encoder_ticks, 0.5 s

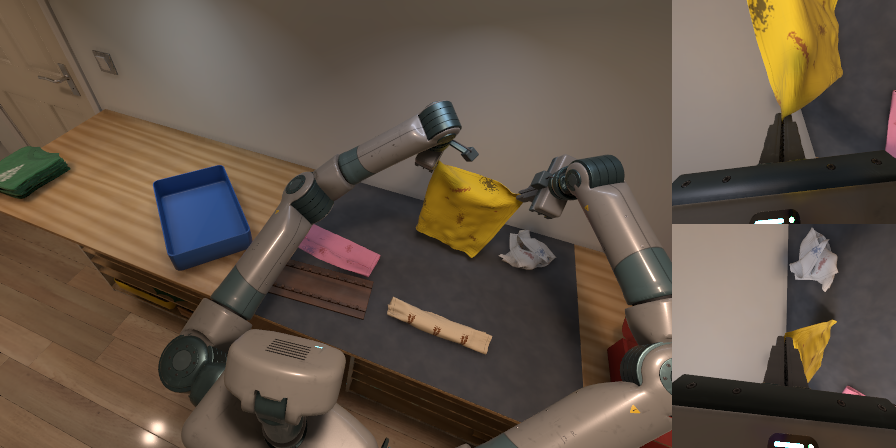R joints 128 37 -104 75 -73 69 -54, 781 -234 1210, 57 25 -78, -81 3 -59, 2. L joints 107 2 -58 60 53 -107 -48, 792 11 1215, 60 6 -80, -80 8 -60, 3. Torso joints 571. Base. Camera -41 -122 1820, 60 30 -74, 49 -87 3
3504,2470,867,2904,1215,2833,1433,2,3260,2065,1393,2727,2646,832,1506,3,571,0,0,2048

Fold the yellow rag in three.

3479,2444,885,2878,1223,2809,1424,0,3275,2049,1333,2679,2580,804,1544,0,571,0,0,2048
